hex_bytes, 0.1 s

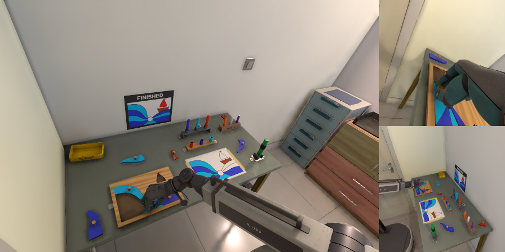R -68 816 414, -27 95 -16, -95 -29 -12, 9, tips 15 34 122, 23 58 122, 6 58 124, -8 29 68, -18 31 61. Base. Camera 851, 9 62 78, 99 -14 0

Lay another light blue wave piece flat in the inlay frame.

800800800800800800DEB8008008008008008008008008008008008008017FF7F2800800800
